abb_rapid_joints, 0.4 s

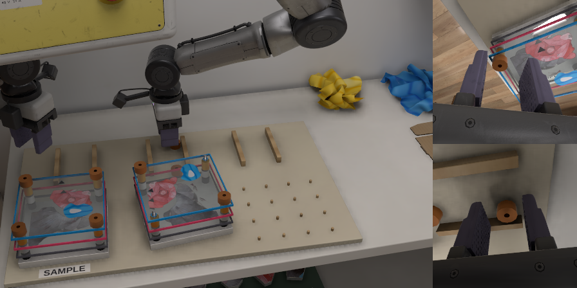R joints 18 46 -76 112 29 -72 -13, 255 -209 848, 0 0 -100, 99 -13 0, 38. L joints 6 28 -71 133 16 -107 33, 164 74 965, 0 0 -100, -71 -71 0, 38. Torso joints 634. Base. Camera -801 46 1628, 76 -26 -60, -33 -94 0
T_ROB_R: MoveAbsJ [17.8,46.4,-75.8,111.7,29.0,-72.1,-13.2], vmax, fine, tool0;
T_ROB_R: g_MoveTo 38.3;
T_ROB_L: MoveAbsJ [6.5,28.3,-71.4,132.8,15.9,-107.0,32.8], vmax, fine, tool0;
T_ROB_L: g_MoveTo 37.7;
Set_torso [633.8];
Set_base [0.0,0.0,0.0];

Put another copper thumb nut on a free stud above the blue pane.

T_ROB_R: MoveAbsJ [17.1,45.0,-76.2,108.1,28.2,-69.7,-13.9], vmax, fine, tool0;
T_ROB_R: g_MoveTo 0.3;
Set_base [0.0,0.1,0.0];
